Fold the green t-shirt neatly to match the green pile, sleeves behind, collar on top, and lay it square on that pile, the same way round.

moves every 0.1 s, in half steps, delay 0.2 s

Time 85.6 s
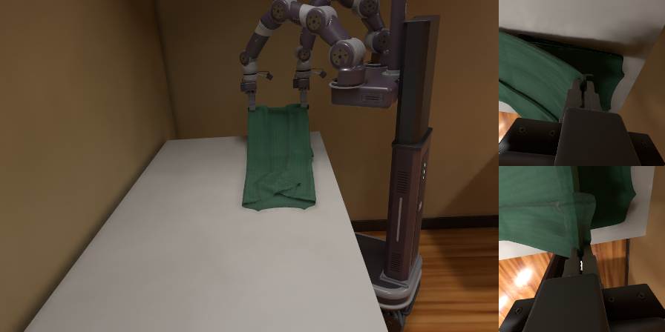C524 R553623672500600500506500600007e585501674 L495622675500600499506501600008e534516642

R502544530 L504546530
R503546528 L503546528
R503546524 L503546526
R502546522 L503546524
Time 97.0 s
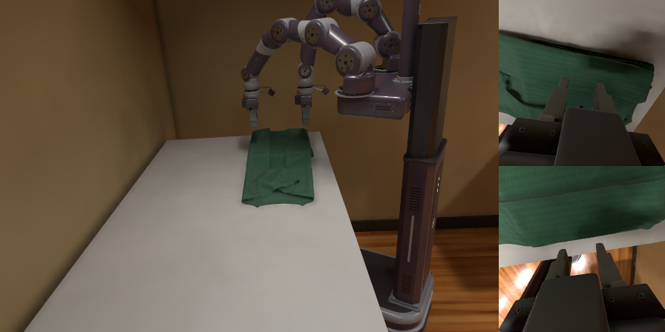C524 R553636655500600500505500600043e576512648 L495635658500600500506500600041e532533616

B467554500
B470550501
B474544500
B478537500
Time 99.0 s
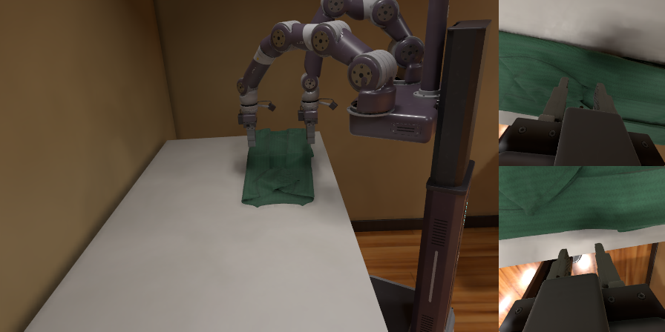C524 R550638598500600500505500600040e572513596 L492637601500600500506500600041e529533564

R490524437 L494526438500500500497
R489526433 L493528434
R490528429498500500497 L494528430
R488528427 L494528428
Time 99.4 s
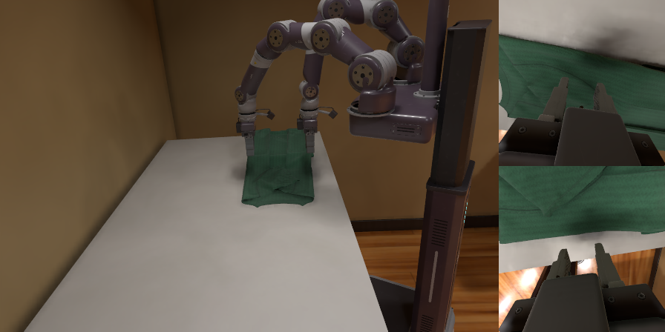C524 R547643586500600501505499600040e569518587 L491642589500600501506499600038e526532559

R487528425 L494530426
R487528425 L492530428
R488528427 L492528430
R488528431 L495528432
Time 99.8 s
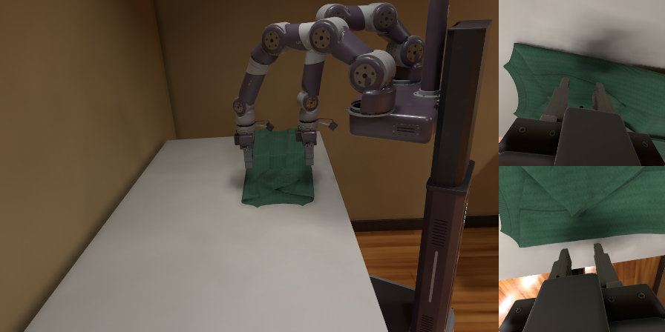C524 R545648573500600500505500600037e567525576 L489647576500600501506499600038e521533552

R489526435 L495526436
R490522441 L496524440498500500500
R489520445 L495522446498500500497
R493518453 L497518454
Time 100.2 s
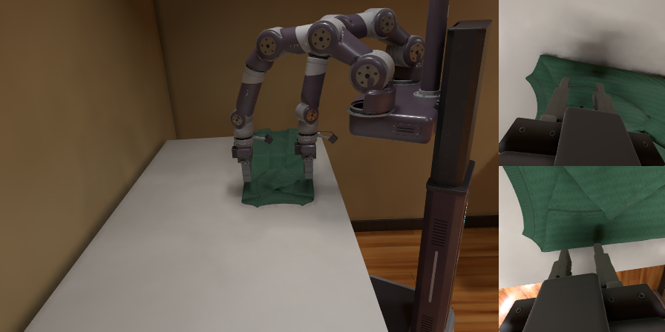C524 R542656557501600501505499600037e566532566 L487655559500600501506499600038e517536545

R494514460 L497514462
R497508476 L500508478
hold
hold
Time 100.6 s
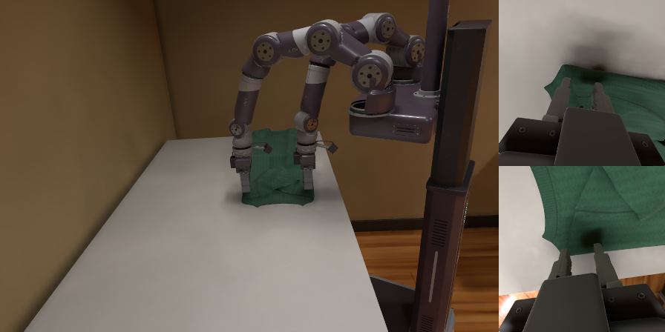C524 R539660546500600500505500600037e566538559 L486659549501600500506500600035e514539539

hold
hold
R502498500500502500500
hold
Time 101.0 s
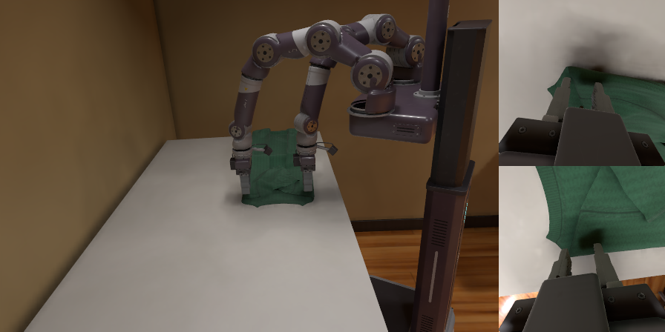C524 R539660545500600500505500600037e566539558 L486660548500600500506500600035e513539538

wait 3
R502498502
hold
R504498501 L504498501
hold
R502498502
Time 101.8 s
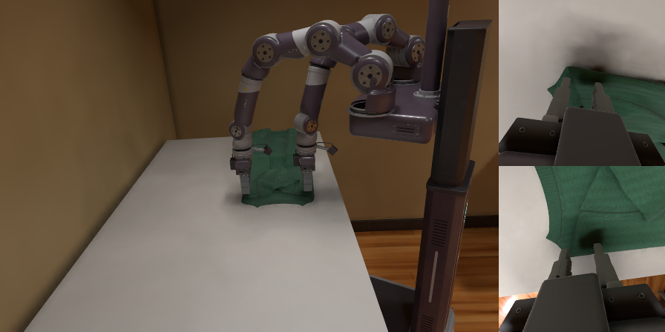C524 R539660546500600500506500600037e566539559 L486660548500600500506500600035e513539538

hold
R502500502
R502506502 L502504502
R502512502 L502512502
R502518502 L503518504
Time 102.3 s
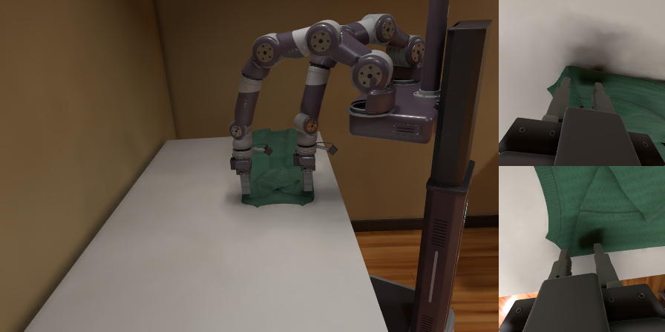C524 R539660546500600500506500600037e566539559 L486660549500600500506500600035e513539538

R504522501 L501522504
R504524501 L501522504
R504524501 L503522504
R502520502 L503520504
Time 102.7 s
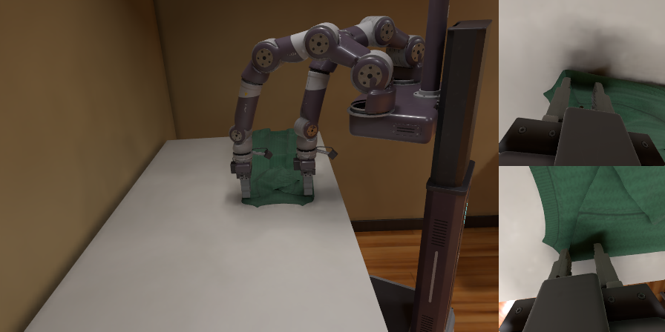C524 R539665546500600500506500600037e565542558 L486664549500600500506500600035e513543539

R502516502500500502497 L503516504
R502508502500500502496
L504504499
hold
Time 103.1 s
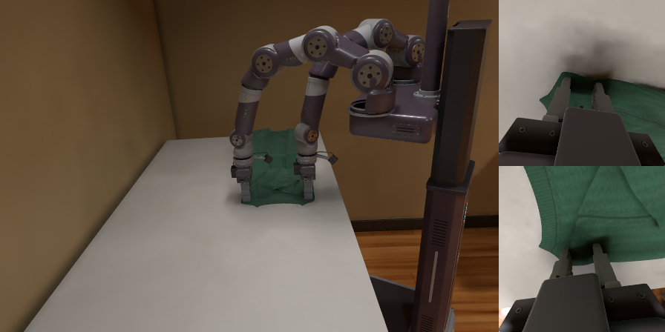C524 R539669546500600500506500600034e565546558 L485668550500600500506500600035e512547540

hold
hold
R502502502500500500503
hold
hold
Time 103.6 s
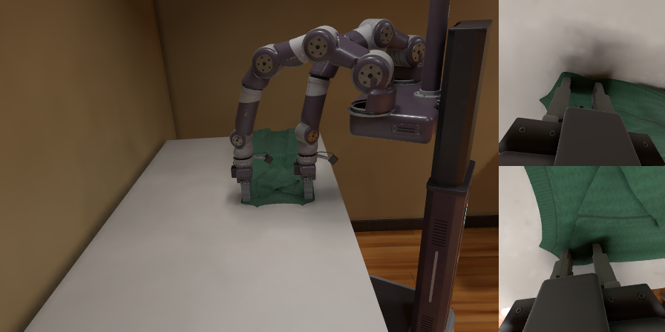C524 R540669546500600500506500600034e565546558 L485668550500600500506500600035e512547540

R502502502500500500497
hold
hold
hold
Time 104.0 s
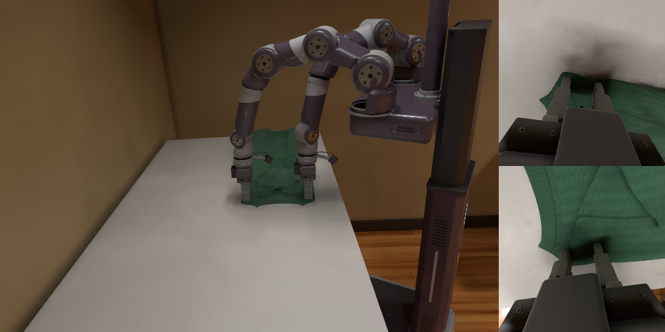C524 R539669546500600500506500600033e565546558 L485668550500600500506500600035e512547540

hold
R503502504 L504504501498500500497
R503502506500500500495 L505504503498500500493
L505504505
R503502506500500500496 L505504503500500500496
R504502507 L503504504
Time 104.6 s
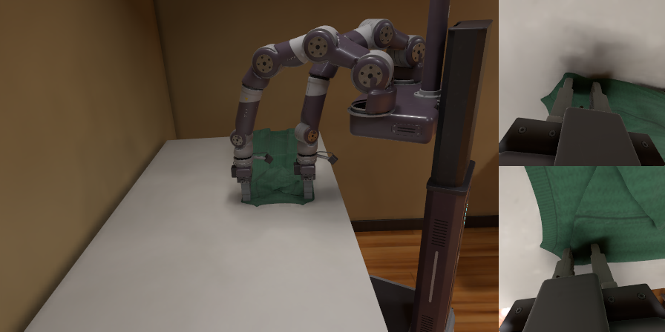C524 R539669546500600500506500600029e565546558 L485668550499600500506500600029e512547540

R504502507500500500496 L505504503500500498496
R504502507 L505504505
R504502507500500500495 L505504505498500500495
L503504506
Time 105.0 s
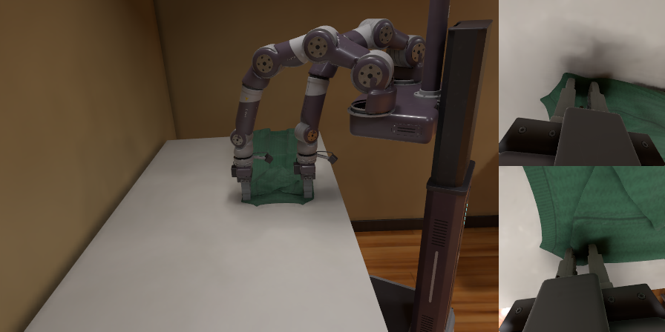C524 R539669547500600500506500600022e565546559 L485668551500600500506500600022e512547540

R504502507500500500496 L505504503500500500495
L505504503
R503502506500500500496 L505504503500500498495
R503502506 L505504505
